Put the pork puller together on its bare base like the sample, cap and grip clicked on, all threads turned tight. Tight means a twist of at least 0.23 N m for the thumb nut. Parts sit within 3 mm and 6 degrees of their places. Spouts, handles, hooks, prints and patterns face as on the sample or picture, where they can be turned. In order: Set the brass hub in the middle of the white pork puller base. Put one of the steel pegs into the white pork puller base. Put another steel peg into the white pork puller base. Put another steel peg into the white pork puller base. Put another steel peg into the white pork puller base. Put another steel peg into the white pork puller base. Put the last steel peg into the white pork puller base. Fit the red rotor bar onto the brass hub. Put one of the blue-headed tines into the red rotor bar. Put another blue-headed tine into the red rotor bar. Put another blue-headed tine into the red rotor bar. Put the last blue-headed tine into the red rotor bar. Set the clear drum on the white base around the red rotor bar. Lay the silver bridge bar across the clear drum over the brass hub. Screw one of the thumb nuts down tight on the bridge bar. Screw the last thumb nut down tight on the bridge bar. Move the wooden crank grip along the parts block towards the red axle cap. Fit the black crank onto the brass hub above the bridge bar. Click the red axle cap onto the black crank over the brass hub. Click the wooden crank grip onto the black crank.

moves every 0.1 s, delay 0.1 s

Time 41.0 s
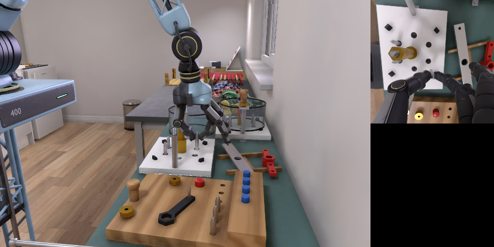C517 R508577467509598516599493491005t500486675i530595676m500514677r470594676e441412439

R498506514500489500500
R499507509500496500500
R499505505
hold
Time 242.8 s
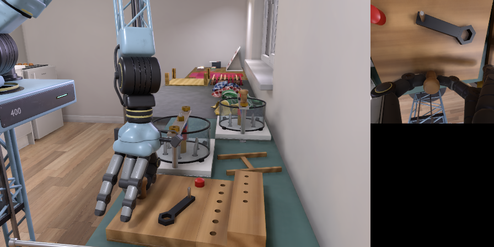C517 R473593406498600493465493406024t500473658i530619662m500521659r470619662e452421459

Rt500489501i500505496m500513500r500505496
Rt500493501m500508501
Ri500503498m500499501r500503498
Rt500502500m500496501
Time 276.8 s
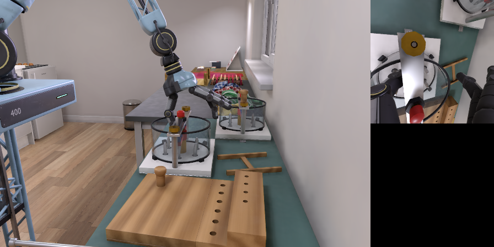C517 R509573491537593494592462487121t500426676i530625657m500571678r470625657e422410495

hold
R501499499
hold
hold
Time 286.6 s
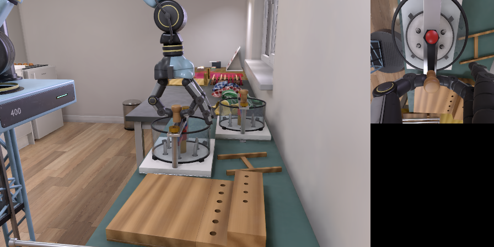C517 R495561459505600499599495484016t500478657i530595677m500517659r470595676e421401466

R499512500
R499512500
R499514500
R499516500
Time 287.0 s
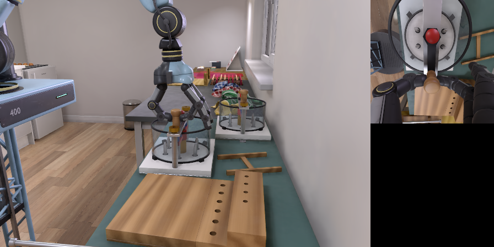C517 R494564458505600499598495483016t500478656i530595677m500518657r470595676e423402466

R500516500
hold
hold
R500511500t500513496m500478491
R500508500t500505499m500491498
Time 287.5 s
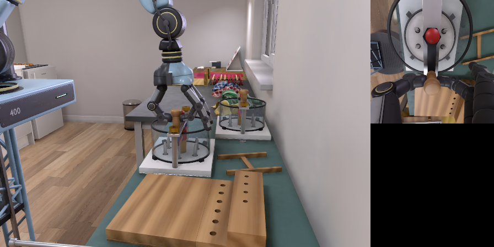C517 R494564458505600499598495483017t500478655i530595677m500518657r470595676e423402466

R500505500t500499500m500499500
R500503501m500500501
R500502501t500499500m500501500
R500501500t500499500m500501500
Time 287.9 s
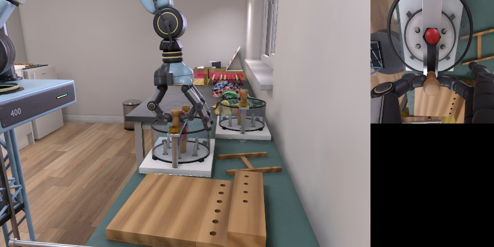C517 R494565458505600499598495483020t500476655i530595677m500519657r470595676e423402466

Rt500497500m500503500
Rt500491503i500510495m500509501r500510495
Rt500486503i500517491m500515502r500519490
Rt500489503i500517490m500512502r500520488
Rt500495502i500515490m500507502r500516489
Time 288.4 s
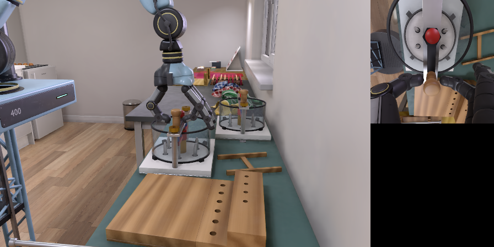C517 R494565458505600499599495483042t500465657i530609670m500531659r470612668e423402466

Rt500499501i500512491r500511491
Ri500512491r500512490
R500499500i500508493
R500494500i500505496r500505496
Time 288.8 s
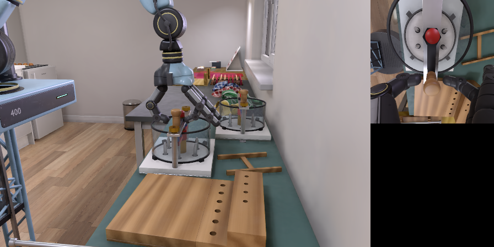C517 R494565459505600499599495484046t500464658i530623659m500533660r470622660e423402466

R500487500i500502498r500503497
R500480500i500505496
R500474500
R500464500i500502498
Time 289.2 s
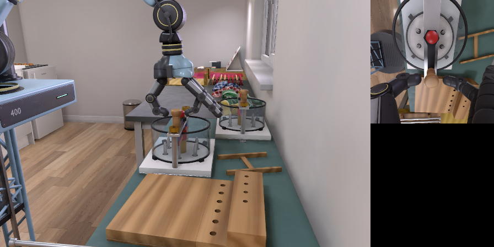C517 R494556459505600499599495484046t500464658i530624657m500533660r470624657e416399465

R500457500
R500458499
R500465499
R501476500
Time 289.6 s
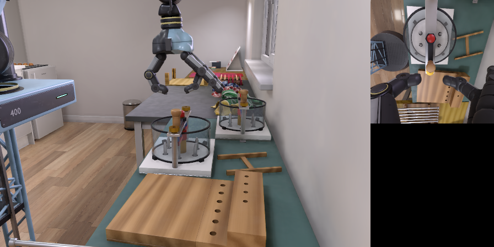C517 R494539458505600500598495483046t500464658i530624657m500533660r470624657e403393461

R500485501
R500494500
hold
hold
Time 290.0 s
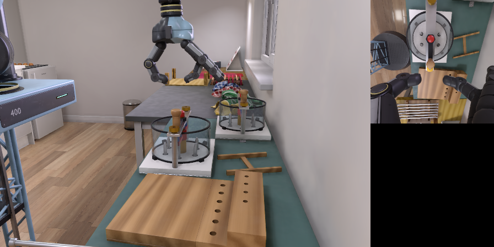C517 R494535459505600499599495484046t500464658i530624657m500533660r470624657e401392460

hold
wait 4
R500499500
hold
R500500500
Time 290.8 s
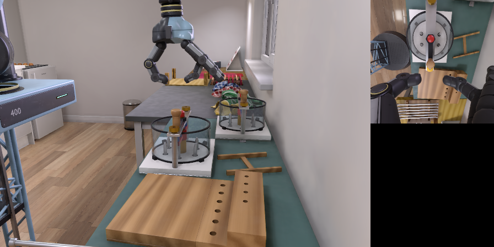C517 R494535459505600499599495484046t500464658i530624657m500533660r470624657e401392460

hold
hold
hold
hold
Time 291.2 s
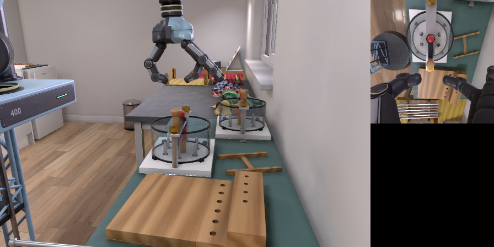C517 R494535459505600499599495484046t500464658i530624657m500533660r470624657e401392460

hold
hold
hold
hold
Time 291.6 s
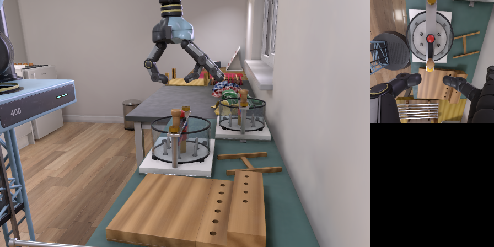C517 R494535459505600499599495484046t500464658i530624657m500533660r470624657e401392460

done
